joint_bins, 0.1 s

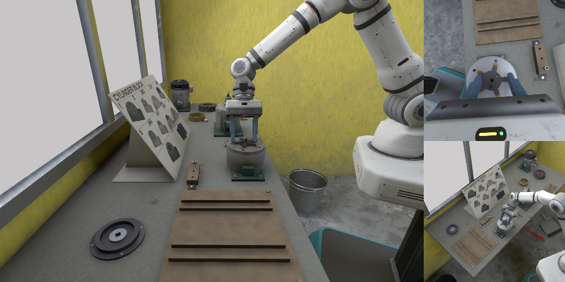R joints -22 32 98 36 57 66, 522 309 96, -21 45 -87, 91 42 0, 57. Torso joints 435. Base. Camera 321 922 369, 42 -81 -40, -89 -45 -1

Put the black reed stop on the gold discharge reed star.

128 128 128 128 128 128 168 128 128 128 128
